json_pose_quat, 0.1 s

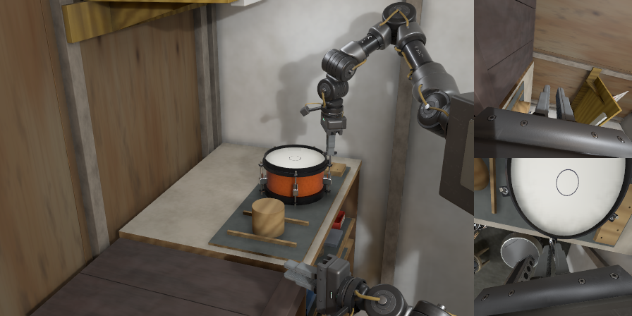R 207 -594 175, 0 0 -100, -30 -95 0, 9. L 619 -36 189, 51 -86 -2, 1 -1 100, 14. Camera 1016 764 821, -31 -87 -39, -94 35 -3
{"right": {"position": [0.207, -0.594, 0.175], "rotation": [0.002, 0.988, -0.153, 0.002], "gripper": 0.009}, "left": {"position": [0.619, -0.036, 0.189], "rotation": [0.676, 0.688, 0.188, 0.183], "gripper": 0.014}}

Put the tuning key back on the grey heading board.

{"right": {"position": [0.206, -0.593, 0.175], "rotation": [0.001, 0.988, -0.154, 0.001], "gripper": 0.000}, "left": {"position": [0.618, -0.036, 0.189], "rotation": [0.677, 0.688, 0.188, 0.183]}}
